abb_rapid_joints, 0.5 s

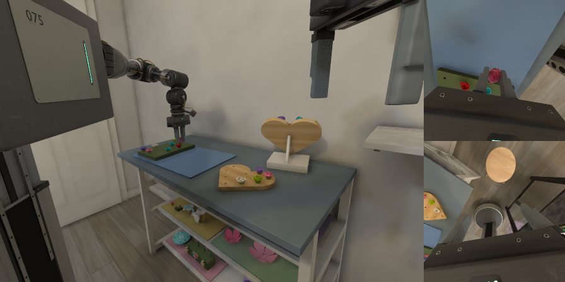R joints 126 22 -125 88 -71 34 152, 574 -234 337, 0 0 -100, 0 -100 0, 110. L joints 82 89 -98 130 -78 -11 89, 286 500 105, 0 0 -100, -65 -76 0, 23. Torso joints 769. Camera 411 -453 345, 3 97 -26, 100 -4 -5
T_ROB_R: MoveAbsJ [126.1,21.6,-124.8,88.0,-71.4,33.9,151.7], vmax, fine, tool0;
T_ROB_R: g_MoveTo 110.0;
T_ROB_L: MoveAbsJ [81.6,88.9,-97.9,129.7,-77.5,-10.7,89.5], vmax, fine, tool0;
T_ROB_L: g_MoveTo 23.3;
Set_torso [769.2];

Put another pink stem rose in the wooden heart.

T_ROB_R: MoveAbsJ [126.2,21.6,-124.8,88.0,-71.5,34.0,151.6], vmax, fine, tool0;
T_ROB_L: MoveAbsJ [93.0,65.9,-109.1,124.5,-75.7,-8.3,105.4], vmax, fine, tool0;
T_ROB_L: g_MoveTo 22.8;
